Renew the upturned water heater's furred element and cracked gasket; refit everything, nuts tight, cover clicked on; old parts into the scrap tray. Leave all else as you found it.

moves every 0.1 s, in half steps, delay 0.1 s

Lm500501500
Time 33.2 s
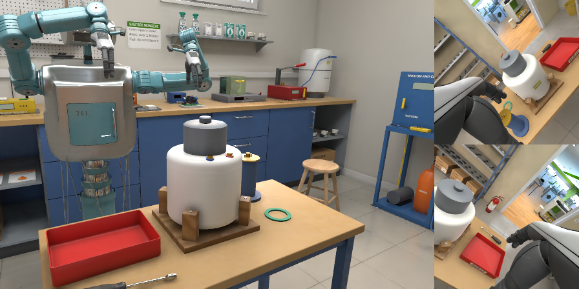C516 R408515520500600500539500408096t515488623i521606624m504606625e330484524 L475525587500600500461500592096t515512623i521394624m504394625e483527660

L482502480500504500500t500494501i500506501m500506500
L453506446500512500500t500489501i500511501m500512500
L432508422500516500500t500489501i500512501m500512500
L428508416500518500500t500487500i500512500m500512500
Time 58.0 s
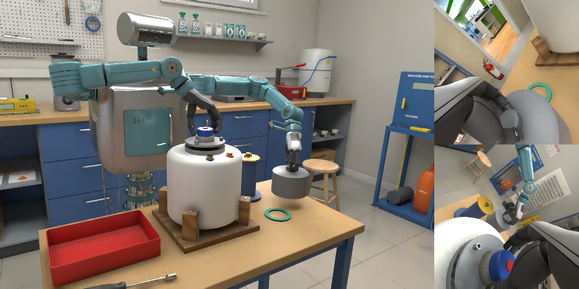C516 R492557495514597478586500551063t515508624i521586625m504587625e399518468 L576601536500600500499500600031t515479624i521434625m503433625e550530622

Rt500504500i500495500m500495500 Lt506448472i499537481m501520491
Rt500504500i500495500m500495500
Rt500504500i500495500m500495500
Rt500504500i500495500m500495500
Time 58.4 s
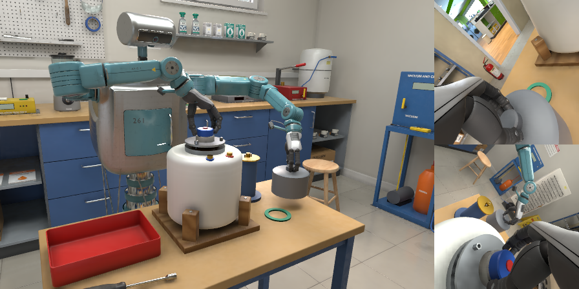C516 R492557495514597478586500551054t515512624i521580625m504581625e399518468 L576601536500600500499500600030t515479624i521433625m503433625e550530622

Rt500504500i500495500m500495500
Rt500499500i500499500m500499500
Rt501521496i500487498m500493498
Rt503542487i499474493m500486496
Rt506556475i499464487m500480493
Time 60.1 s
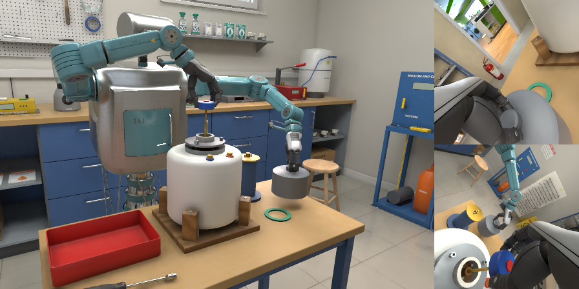C516 R492533495513597478586500551042t516518624i524573625m503576626e400507471 L576601536500600500499500600030t515479624i521433625m503433625e550530622

R498428502
R498452500
hold
Lt505448473m502521491
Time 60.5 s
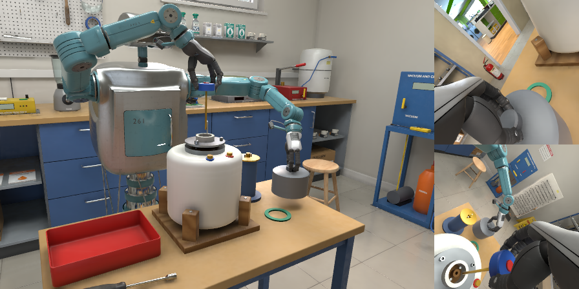C516 R492521496513597477586500551042t515518624i524573625m503576626e402500475 L576601536500600500499500600030t515479624i521433625m503433625e550531622

R500504500
hold
Re506516495
Rt508555473e517538490
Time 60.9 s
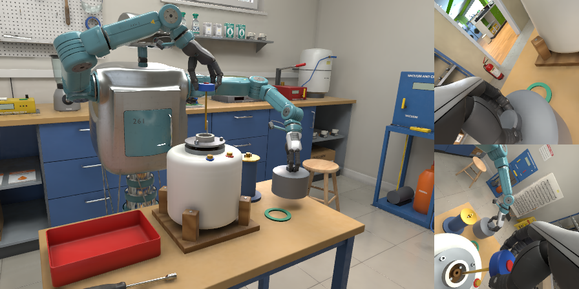C516 R492521495513596477586500551042t515518624i524573625m503576626e402500475 L576601536500600500499500600030t513479624i521434625m503433625e550531622

Re530550495
Re536558499
Re536562503
Re539564506
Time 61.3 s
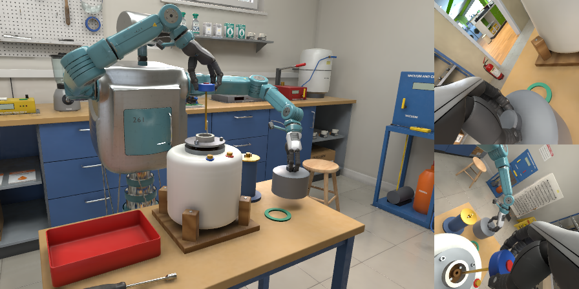C516 R492522495513597478586500551042t516518624i524573625m503576626e407509474 L576601536500600500499500600030t513479624i521434625m503433625e550530621

Re541560512
Re552570521
Re569590532
Re574586535
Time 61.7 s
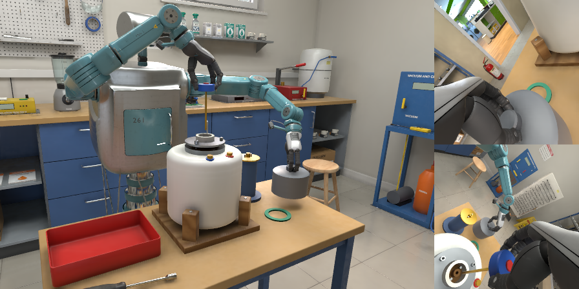C516 R492522496513596477586500551042t516518624i524573625m503576626e410514474 L576601536500600500499500600030t513479624i521434625m503433625e550530622

hold
hold
Lt508448473m502522490
hold
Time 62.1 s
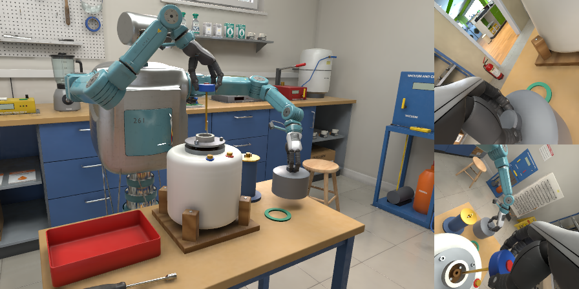C516 R492522495513597478586500551042t516518624i524573625m503576626e419525478 L576601536500600500499500600030t513479624i521434625m503433625e550530622

R500500500
R480500476508512503500e474502482 L508522503
R448498439519526506500e434496458 L515550509
R428498414527534507500i497462484m502477491e404484445 L513560509
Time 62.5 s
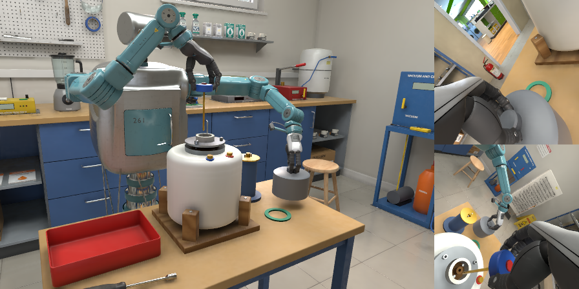C516 R489522492511598481589499546042t516518624i524573625m503576626e417525477 L577604537500600500499500600030t513479624i521434625m502433625e551530621

R423500411529538509500e405490453 L506552503
R426506421529538509500e418508466 L502534500
R429522432529538507500i500463485e427526473 L500514500t508450476i499534484m502520491
R431538448529536505500 Lt503476494i499516495m501509497
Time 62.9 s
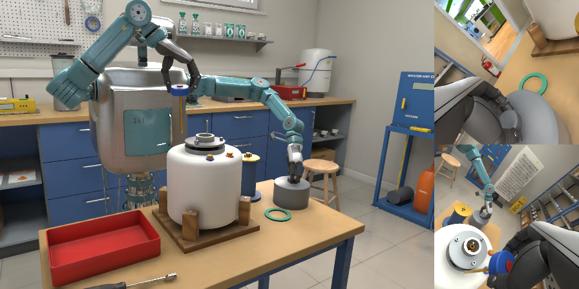C516 R472523476503600500598497520042t519517625i519574625m503575625e399524468 L579613537500600500499500600030t513479624i521434625m502433625e551533618

R432550462528536501500 Lt500501500i500499500m500500501
R436564480528536499500 Lm500499500
R439578496528538497500t503555473i497463485m501478493 Lt499501499i500498500m500498500
R441590510530538495500 L500504502t500500499i500498500m500497500
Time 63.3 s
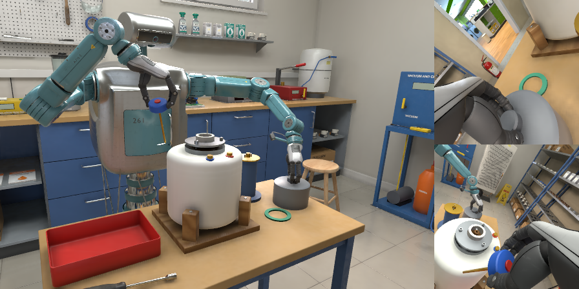C516 R458535470506598520600496492042t519517625i523573625m505575625e382536464 L579613537500600500499500600035t514482624i521432625m502432625e551533618

R441594516529536493500 L500502502t500502499i500496500m500496500
R441598518529536493500 L500486502t501506500i500489500m501489500
R441598518529536493500 L500466500t501509500i500482499m501482499
R441598518527536491500 L500448500t501506501i500488500m502488500
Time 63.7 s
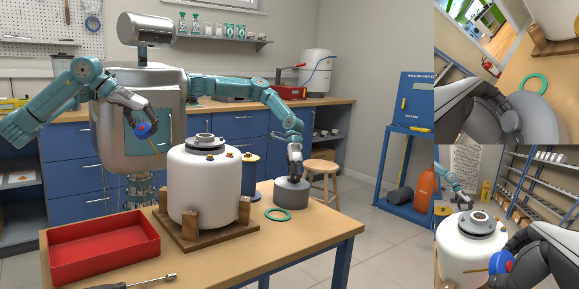C516 R446555474519591537593495464042t518517624i520574625m504576625e359553469 L579611537500600500499500600045t514485623i521425625m503425625e551533618

R439598518527536491500 L500444500i500495500m501496500
R442596520525534490500e371506579 L489440485501500510500t501500500i500501500
R446592519523532488500e377478578 L472436462500500520500t501499500
R447588517521532484500 L461436449498500526500
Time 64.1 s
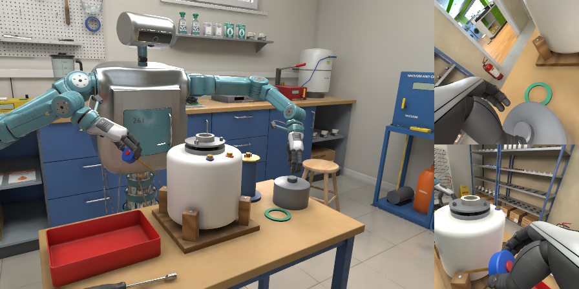C516 R435574479537581546581497441042t517517624i520574625m504576625e333561484 L577599535495600500499500600058t515490624i521417625m504417625e551531621

R449582517517530484500 L461440449498500526500
R452578519515528485500t503555473i500463485m501478492 L463440453498500526500
R456576518514528483500 L466444455500500524500
R458574518514528483500 L466446455500500524500
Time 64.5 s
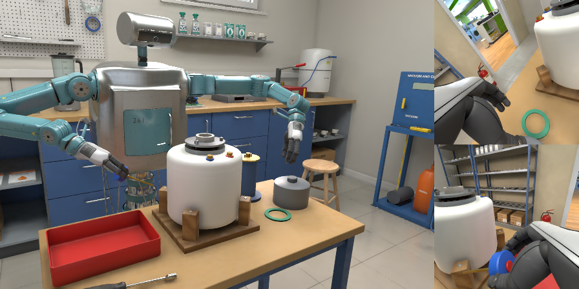C516 R425591483556570544565496424042t516517624i520574625m504576625e314550498 L568586525476597500499500600057t515489624i521417625m504417625e552528614

R456576518512526483500 L466444455498500524500
R448586521514530481500 L461438451498500526500
R442596524516534478500 L456430444499500530500e503482451
R442598524518536478500 L452426438499500532500e503480443
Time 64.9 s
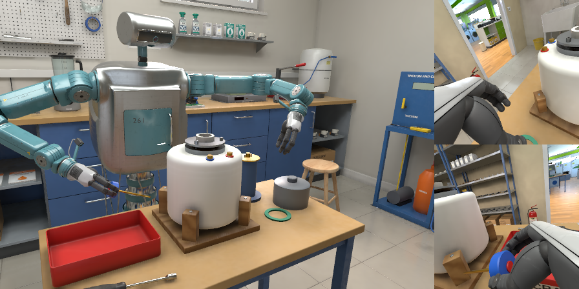C516 R416607486574556537547496412042t515517624i519574625m504576625e308551510 L559573515459591500499500600057t515489624i521417625m504417625e553526606

R448594521516532480500 L454426438499500532500e500484442
R463578516511524487500 L452426440499500532500e498486442
R481558510505514493500 L452426440499500532500e495486444
R492546505 L452428440497500532500e494494442
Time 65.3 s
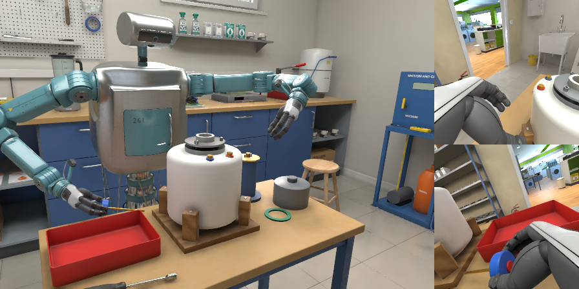C516 R407625490587543525528500404042t515517624i519574625m504576625e307559520 L548557502439579500499500600057t515489624i521417625m504417625e553522594

R498538500 L452428438497500532500e492504440
R500522500 L452428438499500532500e488516441
R500506500500500498500t502545483i501472491m501483494 L454432444499500530500e488520439
Rt500516497i500490498m501494498 L471458465500500520500
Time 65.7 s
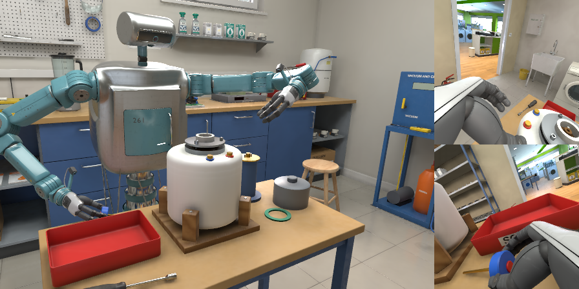C516 R407631490587542524527499404042t516517624i519574625m504576625e310564521 L537541490422563500500500600057t515489624i521417625m504417625e551523582

Rt500499500i499500500m500501500
Rt499499500i498501500m500501500
Rt499499500i499502500m500502500
Rt499499500i499502500m500502500
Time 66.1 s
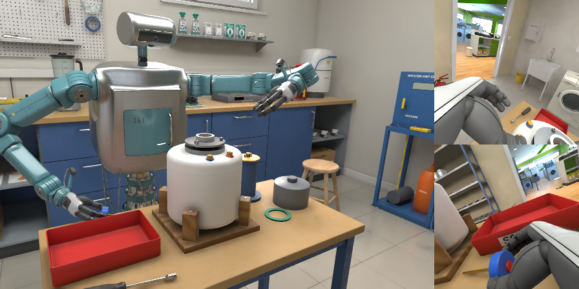C516 R407631490588542524527499404048t516514625i519576625m504577625e310564521 L534537487418558500500500600057t515489624i521417625m504417625e550524577

Rt499496499i500505500m500506500
Rt499491499i501512500m500510500
Rt500488500i502518500m500514500
R500500500i501514500m500512500
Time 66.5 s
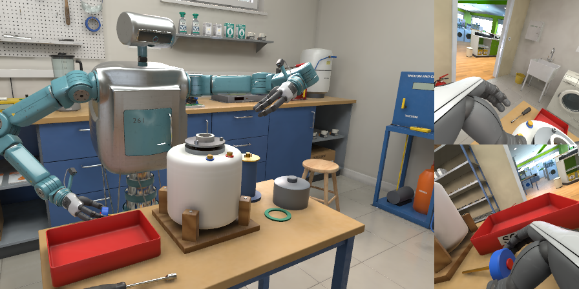C516 R406631490588542524527500404061t515509624i520584625m504585625e310564521 L534537487418558500499500600057t515489624i521417625m504417625e550524577

Rt500495500i501505500m500506500
Rt500499500i500498500m500500499
Rm500498500
Ri500498500
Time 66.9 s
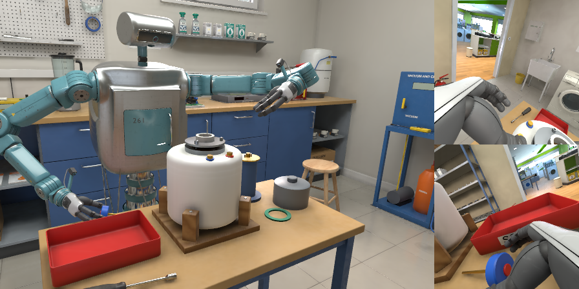C516 R406631491588542524527500404076t515502624i521593626m504593625e310564521 L534537487418558500499500600057t515489624i521417625m504417625e550524577

Rt500501500
hold
hold
hold
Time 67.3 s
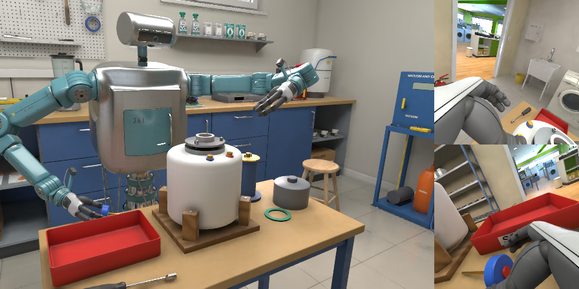C516 R406631490588542524527500404074t515502624i521592625m504592625e310564521 L534537487418558500499500600057t515489624i521417625m504417625e550524577

R498498498
R485486495
R471472493 L494502501500500496500t500502500i500497500m500497500
R469460491 L458508504502498474500t500508500i500492500m500492500
